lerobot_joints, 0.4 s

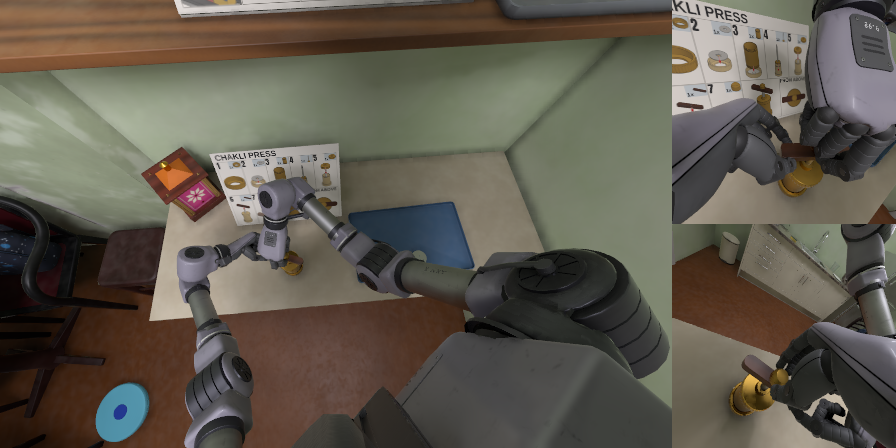R joints 24 -5 68 -152 111 65, 444 -47 172, 0 0 -100, -56 83 0, 22, tips 15 28 124, 22 66 126, 5 65 125, -11 40 66, -27 38 60. L joints 34 -4 35 -133 81 136, 487 -20 149, -62 -36 -70, -61 78 14, 6, tips 15 -32 124, 22 -62 125, 5 -45 63, -12 -43 56, -28 -40 51. Torso joints 626. Base. Camera 201 -38 913, 26 -25 -93, -68 -73 0
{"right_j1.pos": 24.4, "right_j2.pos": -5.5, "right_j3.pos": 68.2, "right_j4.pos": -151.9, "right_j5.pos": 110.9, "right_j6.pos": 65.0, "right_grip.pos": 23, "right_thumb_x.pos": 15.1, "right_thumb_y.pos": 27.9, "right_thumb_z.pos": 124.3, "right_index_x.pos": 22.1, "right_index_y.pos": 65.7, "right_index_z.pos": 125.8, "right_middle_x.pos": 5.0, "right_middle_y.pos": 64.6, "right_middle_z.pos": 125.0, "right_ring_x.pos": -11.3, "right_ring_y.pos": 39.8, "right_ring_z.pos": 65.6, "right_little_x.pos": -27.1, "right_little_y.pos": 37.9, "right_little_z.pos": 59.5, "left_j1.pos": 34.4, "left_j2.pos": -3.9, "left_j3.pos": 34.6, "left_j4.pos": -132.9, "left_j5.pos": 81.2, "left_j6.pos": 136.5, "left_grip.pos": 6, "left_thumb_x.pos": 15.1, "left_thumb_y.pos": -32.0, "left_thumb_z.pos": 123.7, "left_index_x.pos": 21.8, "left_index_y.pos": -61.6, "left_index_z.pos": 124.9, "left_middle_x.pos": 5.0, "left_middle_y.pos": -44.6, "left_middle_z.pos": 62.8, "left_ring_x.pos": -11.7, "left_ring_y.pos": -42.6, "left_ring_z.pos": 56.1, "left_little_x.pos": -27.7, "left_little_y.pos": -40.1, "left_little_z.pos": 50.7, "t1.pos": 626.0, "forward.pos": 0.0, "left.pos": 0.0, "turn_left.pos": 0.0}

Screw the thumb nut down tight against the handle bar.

{"right_j1.pos": 15.2, "right_j2.pos": -3.4, "right_j3.pos": 81.4, "right_j4.pos": -146.1, "right_j5.pos": 96.9, "right_j6.pos": 91.7, "right_grip.pos": 5, "right_thumb_x.pos": 15.9, "right_thumb_y.pos": 41.3, "right_thumb_z.pos": 121.2, "right_index_x.pos": 21.1, "right_index_y.pos": 58.1, "right_index_z.pos": 123.7, "right_middle_x.pos": 5.0, "right_middle_y.pos": 59.1, "right_middle_z.pos": 123.8, "right_ring_x.pos": -11.4, "right_ring_y.pos": 40.0, "right_ring_z.pos": 60.5, "right_little_x.pos": -27.1, "right_little_y.pos": 37.9, "right_little_z.pos": 55.5, "left_j1.pos": 34.5, "left_j2.pos": -3.9, "left_j3.pos": 34.6, "left_j4.pos": -132.9, "left_j5.pos": 81.2, "left_j6.pos": 136.4, "left_grip.pos": 0, "left_thumb_x.pos": 21.7, "left_thumb_y.pos": -63.1, "left_thumb_z.pos": 109.7, "left_index_x.pos": 19.8, "left_index_y.pos": -29.5, "left_index_z.pos": 107.9, "left_middle_x.pos": 5.0, "left_middle_y.pos": -44.4, "left_middle_z.pos": 63.3, "left_ring_x.pos": -11.5, "left_ring_y.pos": -42.7, "left_ring_z.pos": 56.1, "left_little_x.pos": -27.3, "left_little_y.pos": -39.4, "left_little_z.pos": 51.3, "t1.pos": 626.0, "forward.pos": 0.0, "left.pos": 0.1, "turn_left.pos": 0.0}
